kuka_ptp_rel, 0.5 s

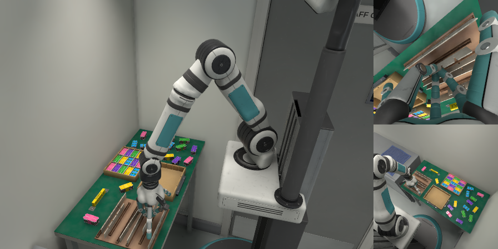R joints -28 27 129 0 24 31, 411 192 59, 0 0 -100, 100 -5 0, 3, tips 0 -7 146, 108 -35 133, 7 8 147, -7 8 147, -108 -35 133. Torso joints 684. Base. Camera 144 918 917, 17 -84 -51, -97 -22 4

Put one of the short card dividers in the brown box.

PTP_REL {A1 6.40, A2 -4.71, A3 3.24, A4 0.28, A5 1.40, A6 -22.06}
GRIP(0.0)
SET_index({index_x -1.4, index_y 0.6, index_z 1.5})
SET_little({little_x 1.4, little_y 0.6, little_z 1.5})
